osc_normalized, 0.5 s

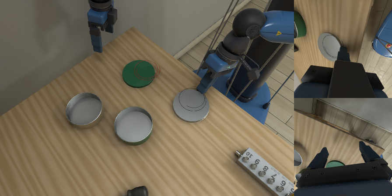R 536 -235 70, 16 -1 -99, -72 -68 -11, 94. L 358 84 20, 47 2 -88, -88 -4 -47, 0. Camera 675 315 605, -23 -44 -87, -85 53 -5

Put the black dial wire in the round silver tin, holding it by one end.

[-0.002, 0.001, 0.000, 0.000, 0.000, 0.000, -1.00, -0.002, -0.001, 0.073, -0.001, -0.014, 0.000, 1.00]
